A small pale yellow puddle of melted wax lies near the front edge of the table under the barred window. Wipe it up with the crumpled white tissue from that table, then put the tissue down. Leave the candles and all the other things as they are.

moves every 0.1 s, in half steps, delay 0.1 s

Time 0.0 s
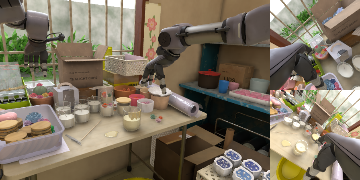C516 R520548429500600500444500583096t515488623i526605624m505606625r484606622l460602603e577484343 L403543455500600500556500417096t515512623i526395624m505394625r484394622l460398603e429479354

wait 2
Lr501511501l500502501
Lr504542494l505524507
Lr505563467l511553495
Lr503549448l512560467
Lr501521458l507537454
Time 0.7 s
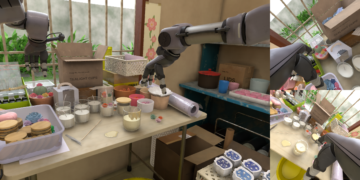C516 R520548429500600500444500583096t515488623i526605624m505606625r484606622l460602603e577484343 L403543455500600500556500417096t515512623i526395624m505394625r489451601l469441605e429479354

Lr500503480l501509467
Lr500501493l499498485
Lr500500495l500499494
hold
L494502498502498500500
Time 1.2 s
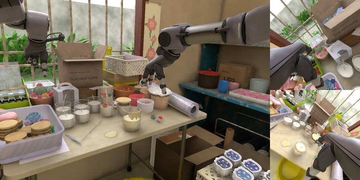C516 R520548429500600500444500583096t515488623i526605624m505606625r484606622l460602603e577484343 L403543455500600500556500417096t515512623i526395624m505394625r489461567l473462561e429479354

L488504497502494502500
L480506493504488504500
L471508492508484506500
L461510486510482507500
L453510485512480507500
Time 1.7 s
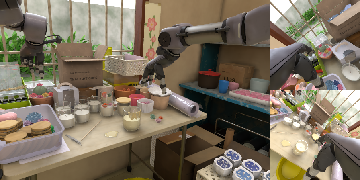C516 R520548429500600500444500583096t515488623i526605624m505606625r484606622l460602603e577484343 L398544453497600504563505423096t515512623i526395624m505394625r489460566l473463560e429480353

L447510481517476509500
L445508479519474511500
L440506475523474513500
L434504472527474512500
L432500470529476514500
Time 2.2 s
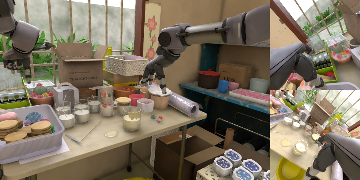C516 R520548430500600500444500583096t515488623i526605624m505606625r484606622l460602603e577484343 L382546448485597520578524442096t515512623i526395624m505394625r489460566l473463560e429484347

L434492470533478514500
L436488468537480516500
L442482467539486516500
L448474469541494516500
L458466472541500516500
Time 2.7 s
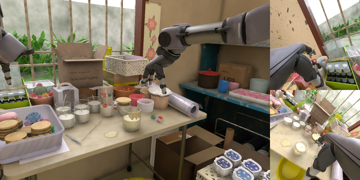C516 R520548429500600500444500583096t515488623i526605624m505606625r484606622l460602603e577484343 L365542440467583545580550467096t515512623i526395624m505394625r489460566l473463560e428490337

L471462478539508514500
L485458487537518512500
L500456492533526510500
L514462495524532507500
L526470499516536503500e509508479
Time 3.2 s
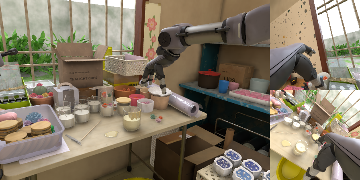C516 R520548429500600500444500583096t515488623i526605624m505606625r484606622l460602603e577484343 L360531437469559574569568475096t515512623i526395624m505394625r489460566l473463560e429494327

L532478500506538498500e511506487
L536490496496538494500e511504489
L533502490487534491500
L527514480479526487500
L520520473473520486500
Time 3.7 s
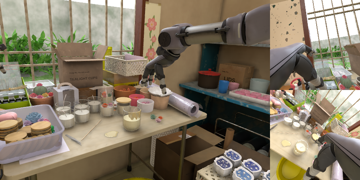C516 R520548429500600500444500583096t515488623i526605624m505606625r484606622l460602603e577484343 L370528436498561579561564452096t515512623i526395624m505394625r489460566l473463560e432496323

L514526465467514484500
L502528458465504482500
L493526452463494482500
L487526447461486484500
L481520441461480488500
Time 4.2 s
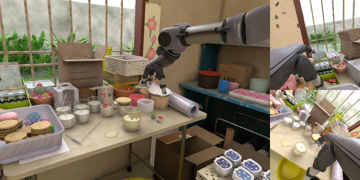C516 R520548429500600500444500583096t515488623i526605624m505606625r484606622l460602603e577484343 L372536424514582556566534434096t515512623i526395624m505394625r489460566l473463560e434497320

L474514439465474490500
L470508438467470492500
L469504440470466496500
L467498440474464499500
L469492444478464501500
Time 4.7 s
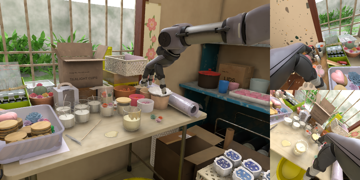C516 R520548429500600500444500583096t515488623i526605624m505606625r484606622l460602603e577484343 L365540406510594533585510448096t515512623i526395624m505394625r489460566l473463560e436498318

L471488448482466503500
L475486453484468505500
L480486457486470505500
L482486463490474505500
L484486471494478506500
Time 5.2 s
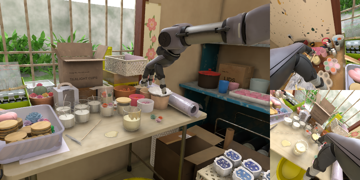C516 R520548429500600500444500583096t515488623i526605624m505606625r484606622l460602603e577484343 L358536392499598520596506474096t515512623i526395624m505394625r489460566l473463560e437498316

L489488477494482506500
L493492484496488504500
L496496492498494502500
hold
hold
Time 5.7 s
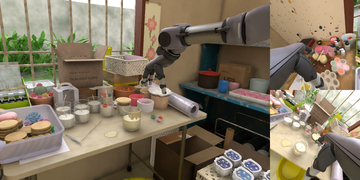C516 R520548429500600500444500583096t515488623i526605624m505606625r484606622l460602603e577484343 L355534387493598517599509486096t515512623i526395624m505394625r489460566l473463560e438498316

L500500500
hold
R498500502 Lt500498501i500501501m500502500
R489496511502502504500 Lt500495501i500505501m500505500
R475492523504504508500 Lt500492501i499508501m500508500
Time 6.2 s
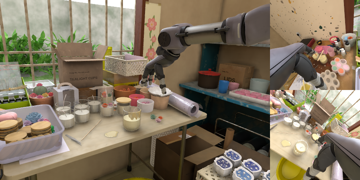C516 R520548430500600500444500583096t515488623i526605624m505606625r484606622l460602603e577484343 L355534387493598517599509486096t515511623i526396625m505395625r489460566l473463560e438498316

R454484541507506512500 Lt500491501i499508500m500510500
R437476556507506516500 Lt500490500i500505498m500511500
R425470562509506518500 Lt500490500i500503498m500511500
R425464562509508520500 Lt500489500i500504499m500511500
R427462558509508520500 Lt500489500i499507500m500510500
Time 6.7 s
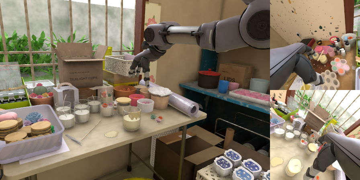C516 R504542443487599507450487585096t515488623i526605624m505606625r484606622l460602603e565491348 L355534387493598517599509486071t515496624i525408625m505411625r489460566l473463560e438498316

R425458560509506520500 Lt500489500i499510500m500511500
R423452558509504520500 Lt500490500i499511500m500505500
R423450556509504520500 Lt500497500i499511500m500505500
R440460541507504516500 Lt500498500i500505500m500504500
R460472528505502512500 Lt500501500i500501500m500501500
